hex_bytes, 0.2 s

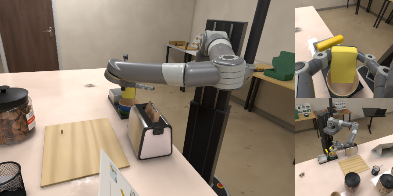R -72 340 1006, 11 43 90, 99 0 -12, 51, tips 0 -38 176, 30 118 162, 0 36 179, -30 121 160. Base. Camera 527, 2 40 92, 100 -6 0

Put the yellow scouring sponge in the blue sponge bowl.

7BA801826800800800C41800800800800800800800800800800800800800800800
